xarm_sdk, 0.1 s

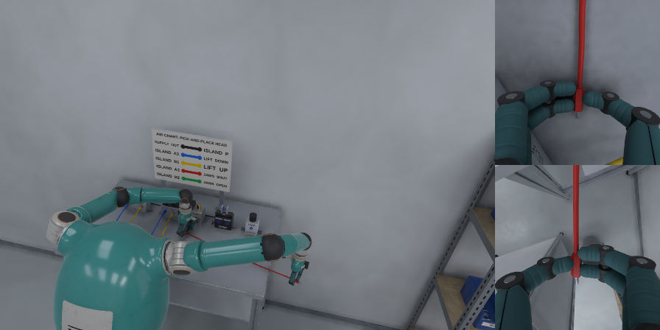R 301 -662 19, -1 0 -100, 96 -28 -1, 5, tips 0 -13 130, 12 9 132, -12 9 131. L 473 -90 2, 0 0 -100, -96 29 0, 8, tips 0 15 130, 12 -10 131, -12 -11 131. Base. Camera -813 -580 1258, 84 13 -52, 20 -98 8
right.set_servo_cartesian([301.3, -662.1, 19.4, -179.3, 0.1, 73.7])
right.set_gripper_position(33)
right.move_thumb(0.0, -13.0, 129.5)
right.move_index(11.5, 8.8, 131.7)
right.move_middle(-11.5, 9.4, 131.1)
left.set_servo_cartesian([473.3, -90.1, 2.2, -179.9, 0.3, -107.1])
left.set_gripper_position(53)
left.move_thumb(0.0, 14.6, 130.3)
left.move_index(11.5, -9.7, 131.3)
left.move_middle(-11.5, -11.1, 131.2)
base.move(0.0, 0.0, 0.0)

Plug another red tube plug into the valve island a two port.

right.set_servo_cartesian([301.3, -661.9, 19.3, -179.3, 0.1, 73.7])
right.set_gripper_position(0)
right.move_thumb(0.0, -2.3, 123.3)
right.move_index(11.5, -1.8, 125.3)
right.move_middle(-11.5, -0.6, 125.2)
left.set_servo_cartesian([473.1, -89.1, 1.2, -180.0, 0.3, -107.1])
left.set_gripper_position(37)
left.move_thumb(0.0, 12.6, 128.3)
left.move_index(11.5, -9.4, 130.0)
left.move_middle(-11.5, -9.1, 129.2)
